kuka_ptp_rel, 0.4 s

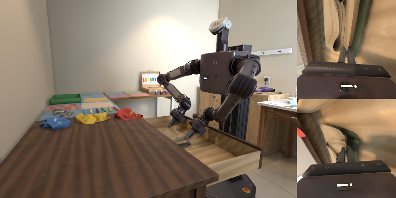R joints 64 46 -144 126 61 -62 -23, 359 -138 43, 70 10 -70, -71 0 -71, 7. L joints 73 33 -147 123 46 -71 -1, 369 84 42, 70 -14 -70, -71 1 -71, 6. Torso joints 615. Base. Camera 957 872 451, -38 -91 -17, -92 39 0

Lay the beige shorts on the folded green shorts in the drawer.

R: PTP_REL {A1 -2.15, A2 2.99, A3 4.41, A4 1.14, A5 -2.86, A6 0.47, A7 -1.59}
R: GRIP(25.5)
L: PTP_REL {A1 -3.00, A2 3.54, A3 4.52, A4 0.70, A5 -0.01, A6 0.90, A7 -5.13}
L: GRIP(26.3)
